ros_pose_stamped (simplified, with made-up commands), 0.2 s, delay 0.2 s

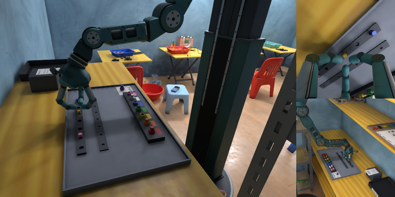R 546 -78 41, -1 0 -100, -100 -8 1, 19, tips 0 -18 136, 16 9 137, -16 9 136. Base. Camera 671 536 394, -50 -74 -46, -84 54 5
pose: {position: {x: 0.5459, y: -0.0781, z: 0.0415}, orientation: {x: 0.736, y: -0.676, z: -0.005, w: 0.001}}
gripper: {position: 0.0192}
thumb: {thumb_x: 0.0000, thumb_y: -0.0178, thumb_z: 0.1364}
index: {index_x: 0.0156, index_y: 0.0090, index_z: 0.1366}
middle: {middle_x: -0.0155, middle_y: 0.0090, middle_z: 0.1361}
base: {forward: 0.0000, left: 0.0000, turn_left: 0.000}

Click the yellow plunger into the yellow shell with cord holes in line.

pose: {position: {x: 0.5487, y: -0.0798, z: 0.0384}, orientation: {x: 0.735, y: -0.678, z: -0.002, w: 0.001}}
gripper: {position: 0.0196}
thumb: {thumb_x: 0.0000, thumb_y: -0.0182, thumb_z: 0.1363}
index: {index_x: 0.0156, index_y: 0.0093, index_z: 0.1365}
middle: {middle_x: -0.0155, middle_y: 0.0092, middle_z: 0.1360}
base: {forward: -0.0001, left: 0.0000, turn_left: 0.000}
